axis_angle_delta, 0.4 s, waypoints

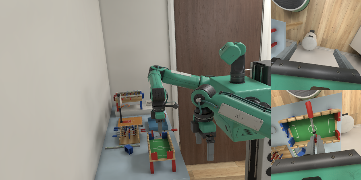R 498 39 964, 1 0 -100, 7 100 0, 6. L 395 437 1071, 0 0 -100, 0 100 0, 110. Base. Camera 665 1196 1550, -4 -96 -28, -99 7 -9

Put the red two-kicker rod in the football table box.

right position: -1.4 2.6 -1.4; rotation: 0.96 0.28 -0.02 0.4; gripper: 0.0
left position: 0.0 -0.1 0.0; rotation: 0.84 -0.54 -0.10 0.1
base: 0.0 0.0 0.0
